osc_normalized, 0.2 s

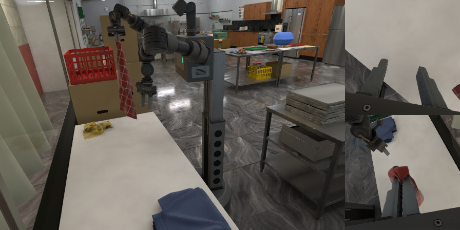R 530 -25 1495, -2 71 -71, 100 3 0, 3. L 411 290 1164, 13 7 -99, 64 -77 3, 46. Base. Camera 474 1471 1604, -16 -90 -40, -98 20 -5

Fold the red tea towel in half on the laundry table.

[0.062, 0.024, 0.013, -0.003, -0.001, -0.185, 0.90, 0.075, -0.062, 0.010, 0.041, -0.049, -0.148, 0.11, 0.000, 0.000, 0.000]
